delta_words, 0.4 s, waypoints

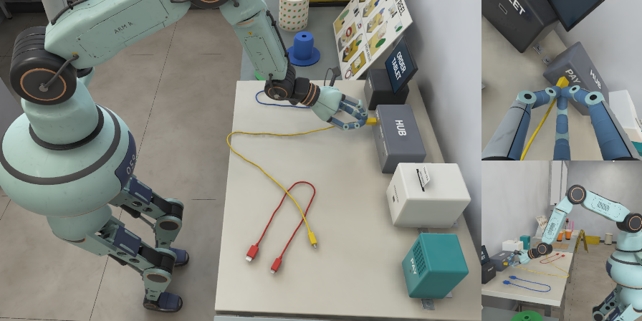R 288 756 748, 88 46 -11, 7 -36 -93, 1, tips 0 -9 146, 6 4 145, -7 5 146. Base. Camera 812, -4 78 63, 100 5 0

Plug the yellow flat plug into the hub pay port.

R right 1 open 24t500489501i511506502m488506500
